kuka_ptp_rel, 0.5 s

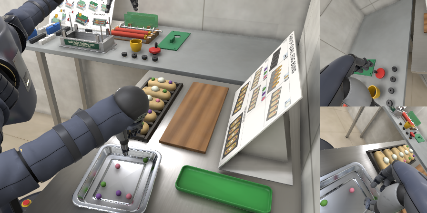R joints 115 91 -104 112 127 -84 -64, 369 -359 89, 1 0 -100, 7 100 0, 12, tips 15 28 124, 15 66 125, 6 44 74, -10 40 66, -21 39 60. L joints 105 60 -65 109 82 -99 46, 500 280 254, 0 0 -100, -100 0 0, 96, tips 15 12 123, 21 -106 124, 4 -106 125, -13 -107 122, -28 -104 102. Torso joints 634. Camera 291 -941 605, 24 79 -56, 96 -30 -1

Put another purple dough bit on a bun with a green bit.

R: PTP_REL {A1 2.97, A2 7.83, A3 -3.70, A4 -6.01, A5 -1.90, A6 -9.91, A7 -13.65}
R: GRIP(12.2)
L: PTP_REL {A1 -0.10, A2 0.10, A3 -0.02, A4 -0.01, A5 -0.02, A6 0.12, A7 -0.08}
